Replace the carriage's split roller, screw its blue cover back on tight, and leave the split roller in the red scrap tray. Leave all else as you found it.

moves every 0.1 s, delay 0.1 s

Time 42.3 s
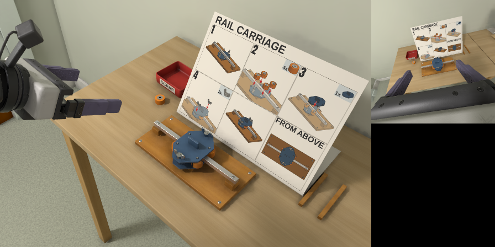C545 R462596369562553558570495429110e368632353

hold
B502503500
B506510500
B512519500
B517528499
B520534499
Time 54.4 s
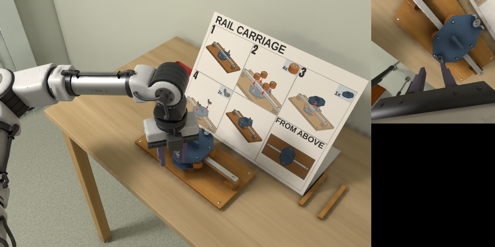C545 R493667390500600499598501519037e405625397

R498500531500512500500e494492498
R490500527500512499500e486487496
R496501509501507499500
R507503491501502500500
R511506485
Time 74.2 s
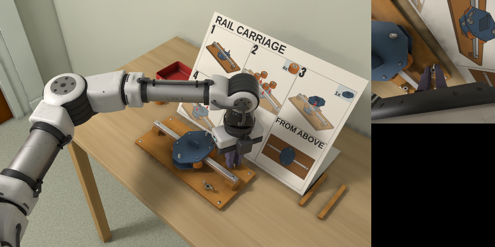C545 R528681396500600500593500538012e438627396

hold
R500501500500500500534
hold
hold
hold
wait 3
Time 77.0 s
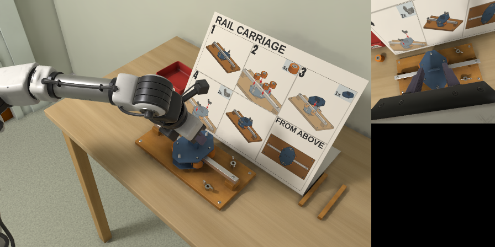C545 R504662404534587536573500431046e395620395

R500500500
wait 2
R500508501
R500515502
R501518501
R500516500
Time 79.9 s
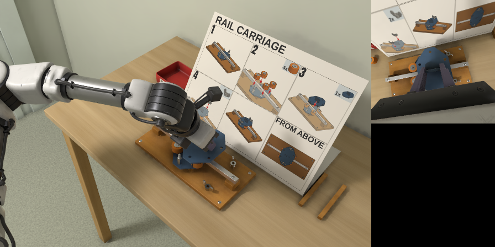C545 R514662395534587536573500432033e411617397

R542499460500500499500e554493498
R541499461e554493494
R540499461e553494491
R537500465e548496489
R528504474e535499491
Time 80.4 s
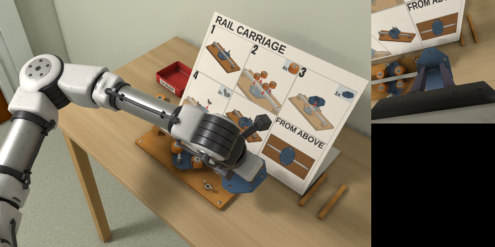C545 R536662374534587537573500432033e439614393

R516506484
R506505493
R502501498
hold
hold
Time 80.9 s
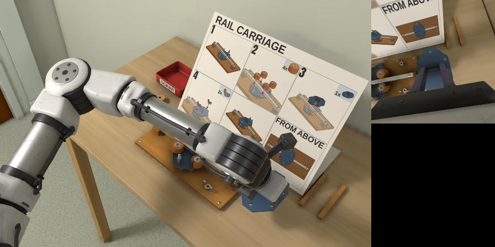C545 R543664368534586537573500432033e444614391

R500507500
R500516500
R500527500
R500532500
R500530499
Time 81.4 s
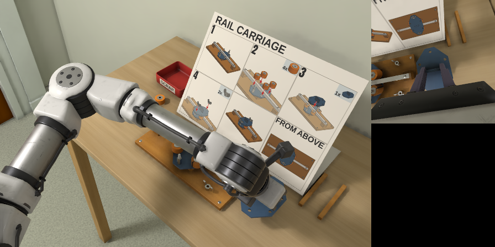C545 R543674368534586537573500432033e445619393

R500524499e502508501
R500517500
R499511500
R500505500499500500500
R500501500
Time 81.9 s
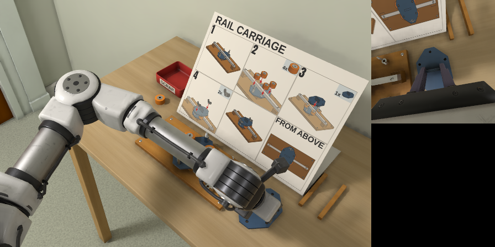C545 R543682368534586537573500432033e446623393

hold
hold
R500501500500500500514
R500501500500500500509
hold
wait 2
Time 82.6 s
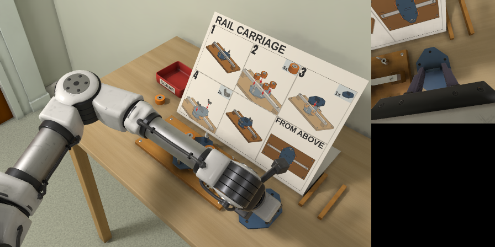C545 R543682368534586537573500432042e446623393

hold
R500495500
R500487500
R500476500
R499465501
R492464506
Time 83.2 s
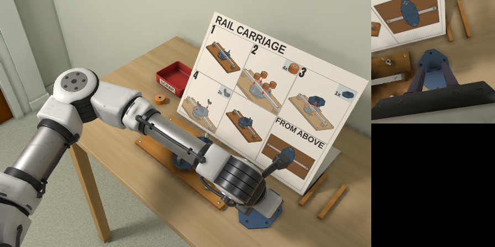C545 R542675368534587537573500432042e445619393

R480471515499500501500
R468483524e461490507
R461493529499500501500
R458499531499500501500
R457501532498500502500
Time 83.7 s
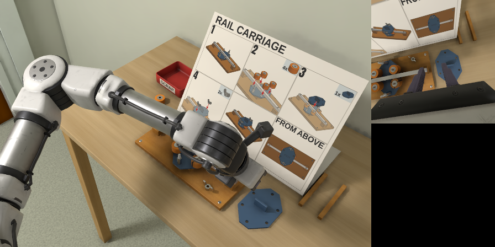C545 R528664378534587535573500432042e424616396

R458501531e449506502
R460500529499500502500e452504499
R467501524e462504497
R477504517
R487504509
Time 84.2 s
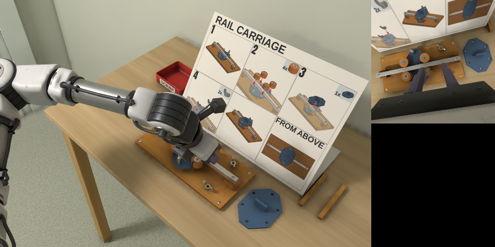C545 R508665393532589533573500431042e402619396

R495502504
hold
hold
hold
hold
R500506500499500500500
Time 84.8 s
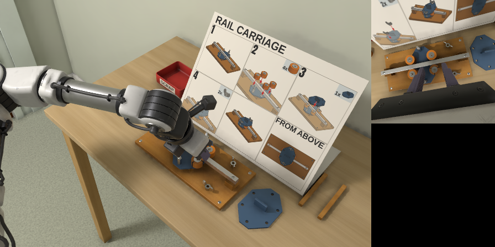C545 R506665395531589533573500431042e400620396

R500512500
R500516500
R500516500
R500514500
R500511500
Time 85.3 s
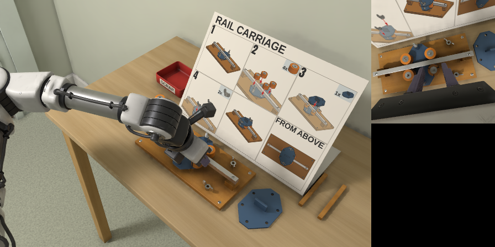C545 R506673395531589533573500431042e400624397

R500506499
hold
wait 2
R500500501500500500460
R500500501500500500460
R500500500500500500460
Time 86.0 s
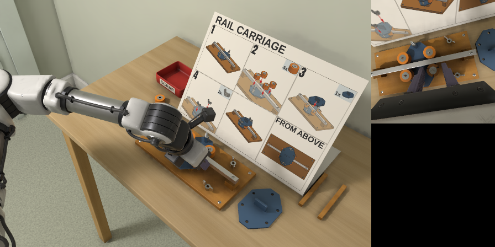C545 R506674395531589533573500431040e400625397

R500500500500500500460
hold
hold
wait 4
R500493500
R500486500e501489498
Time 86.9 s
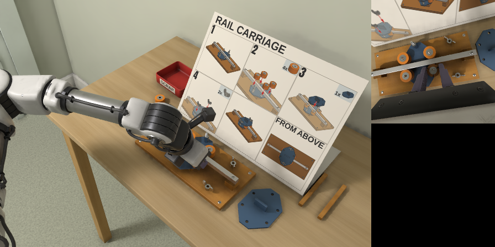C545 R506674395531589533573499431029e400624397

R500480500
R498478502500499500500
R490480515500497501500
R480484530500495501500
R471491542500494500500e470500492
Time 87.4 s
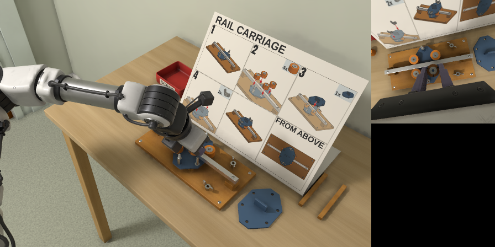C545 R502663401529589534575500434029e396620395

R466497550500492500500
R464500553500491500500
R464501554500491500500e474508492
R467500556500492500500e480504493
R472500558500492500500e489503496
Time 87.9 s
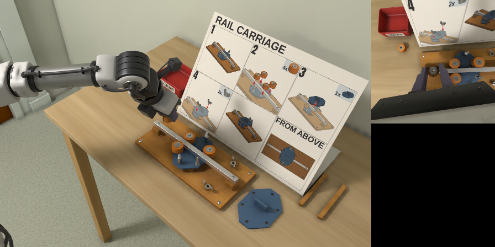C545 R484663428525590537584499446029e382623391

R480500560501492500500e501504501
R488500562501493500500e511503505
R500499563501494500500
R511499563501495500500
R522499560501496500500
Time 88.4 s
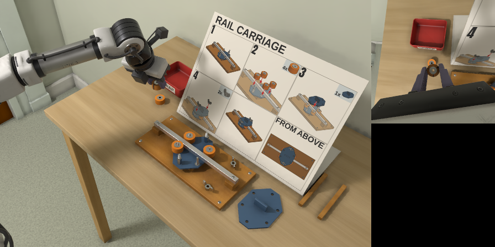C545 R479663460520590539590499456029e390625394

R529500557e556501513
R530504550502498500500e556500509
R526507542
R516513525
R508515509
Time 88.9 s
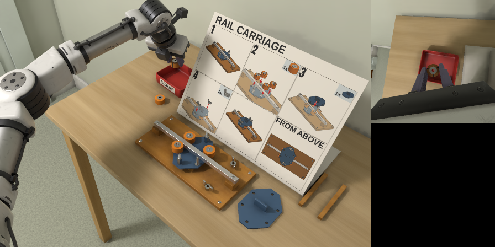C545 R491666484518589541591500459029e415627399

R503511501
hold
hold
hold
hold
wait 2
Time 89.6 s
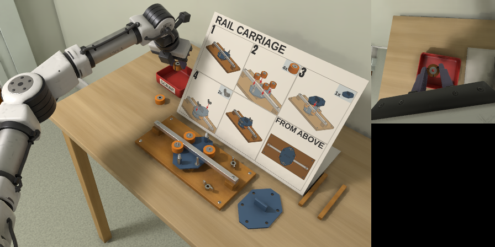C545 R492669484519589541591500459029e415629399

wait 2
R498508497
R497517496
R497524497
R498525499
R499521500
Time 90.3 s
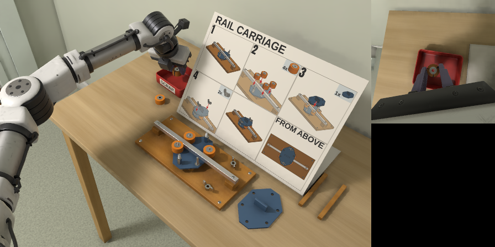C545 R491676483518589542591500459029e413633399

R500514500
R500506500
hold
hold
R501500500499500500515
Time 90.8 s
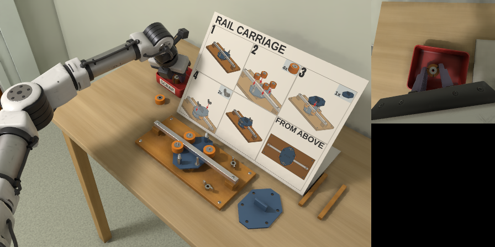C545 R490681483518589542591500459029e412635399

hold
hold
hold
R499499500
R499492500
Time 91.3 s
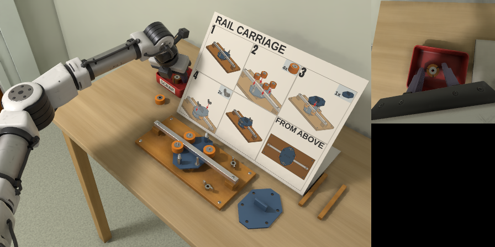C545 R491681483518589541591500459044e413635399

R500482500e500489499
R500470500e501481498
R499464497501499500500
R492466484503499499500
R485473468505499498500
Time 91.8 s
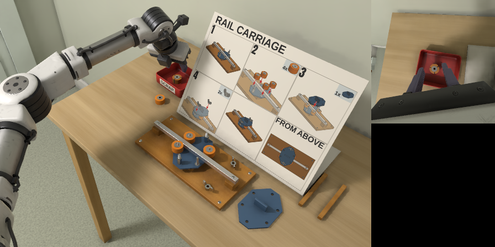C545 R490667480519588543592500460044e410627398

R479485455503499499500e450489491
R478499449499499500500e455494490
R482515458496499501500e467503492
R488524473495500501500e482507496
R495526487e492511499
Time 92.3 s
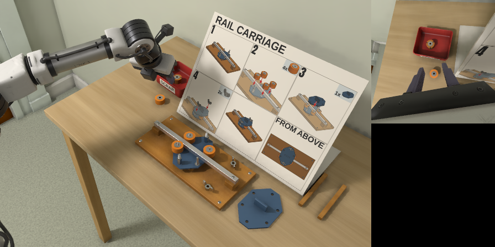C545 R480668460518588543592500461044e390626394

R499521495498500501500e499510501
R500512499e501505501
hold
hold
hold
hold
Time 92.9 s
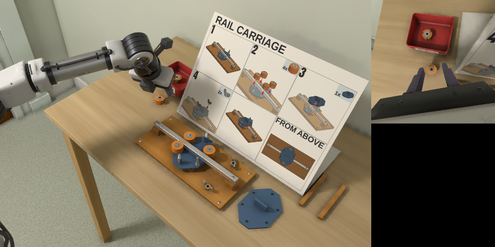C545 R480674459517589541592500461044e389629395

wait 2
R497506502
R494512504
R495515503
R498515501
R500514500
R500513500
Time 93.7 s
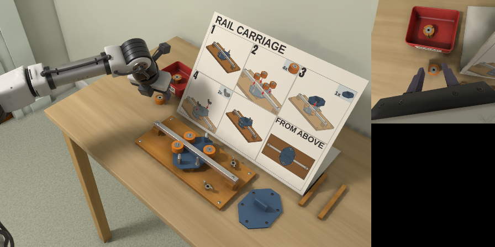C545 R478680460517589541592500461044e388633394

R500508500
hold
hold
R501500500500500500460
R501500500500500500460
R500500500500500500460
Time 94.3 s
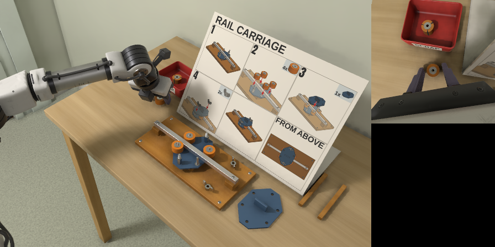C545 R479683460517589541592500461044e388634395

hold
R500500500500500500460
hold
hold
hold
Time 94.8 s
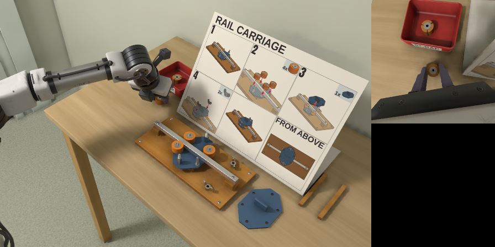C545 R479683460517589541592500461029e388634395

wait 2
R500491500
R500480500
R499467499e499482498
R497461495e498478497
R490464482500501500500e485480492
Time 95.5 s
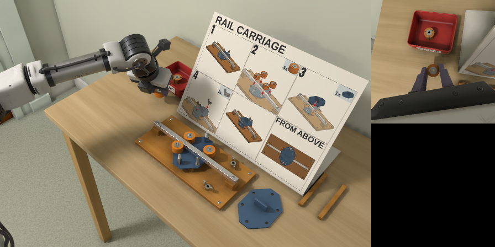C545 R478671459518589542592500461029e388627394

R486473466500502500500e475484488
R495485451500505500500
R510495442499507501500
R523501440499509501500e499495499
R530502441499510500500e510494503
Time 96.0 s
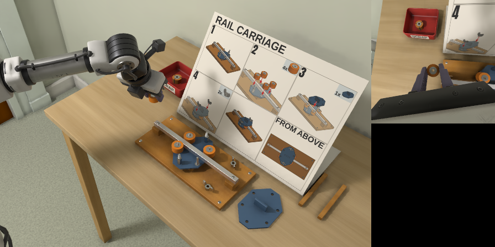C545 R480663434521589540588500453029e380622390

R535501443499510500500e517494506
R537501445499510500500e524497509
R538500445500511500500e528495509
R537500447500510500500e531495509
R532502453500509500500e531495507
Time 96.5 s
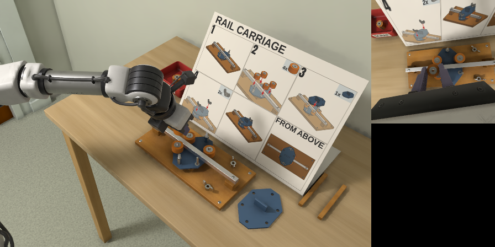C545 R499663406528589535578500437029e393619394

R527504461500508499500e526499506
R516510476e516502504
R507513490
R501510498
hold
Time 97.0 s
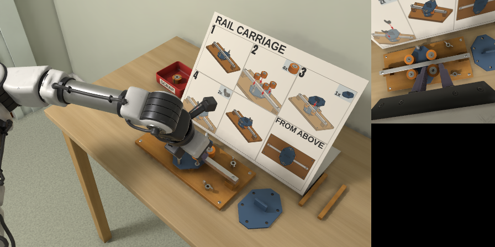C545 R506668395531589533574500432029e401620396

R500500500
hold
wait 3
R499503500
R499506500
R499508500
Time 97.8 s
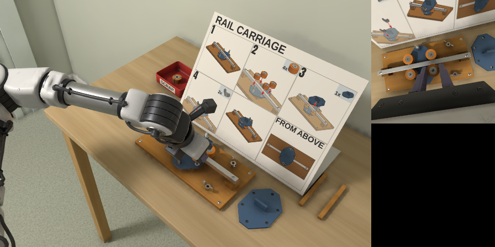C545 R506669394531589533573500432029e401621396

R500509500
R500510500
R500510500500501500500
R500510500
R500509500
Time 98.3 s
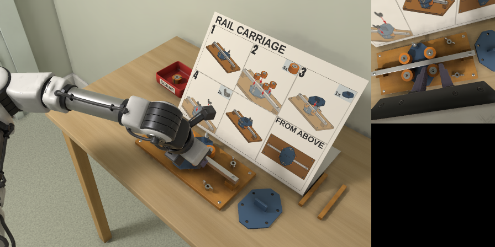C545 R506674395531589533573500432029e400623397

R500506500
hold
hold
R500503500499500501515
hold
hold
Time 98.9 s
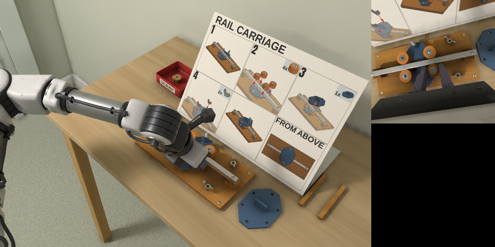C545 R506675395531589533573500432029e401624397

hold
hold
hold
R500495500
R500486500
